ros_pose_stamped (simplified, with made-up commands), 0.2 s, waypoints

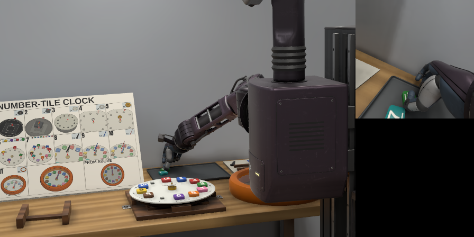R 237 -759 794, 35 -21 -92, 0 -98 22, 16, tips 15 20 90, 14 61 91, 6 36 62, -8 34 55, -18 33 50. Base. Camera 391 1105 1276, -11 -98 -17, -99 12 -4
pose: {position: {x: 0.2367, y: -0.7591, z: 0.7936}, orientation: {x: 0.978, y: 0.022, z: 0.175, w: 0.109}}
gripper: {position: 0.0160}
thumb: {thumb_x: 0.0155, thumb_y: 0.0199, thumb_z: 0.0896}
index: {index_x: 0.0138, index_y: 0.0609, index_z: 0.0912}
middle: {middle_x: 0.0057, middle_y: 0.0362, middle_z: 0.0620}
ring: {ring_x: -0.0084, ring_y: 0.0336, ring_z: 0.0551}
little: {little_x: -0.0177, little_y: 0.0326, little_z: 0.0500}
base: {forward: 0.0000, left: 0.0000, turn_left: 0.000}

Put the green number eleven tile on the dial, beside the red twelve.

pose: {position: {x: 0.2202, y: -0.7514, z: 0.7919}, orientation: {x: 0.978, y: 0.023, z: 0.174, w: 0.109}}
gripper: {position: 0.0199}
thumb: {thumb_x: 0.0129, thumb_y: 0.0166, thumb_z: 0.0908}
index: {index_x: 0.0134, index_y: 0.0605, index_z: 0.0912}
middle: {middle_x: 0.0057, middle_y: 0.0367, middle_z: 0.0619}
little: {little_x: -0.0182, little_y: 0.0327, little_z: 0.0493}
base: {forward: 0.0000, left: -0.0001, turn_left: 0.000}
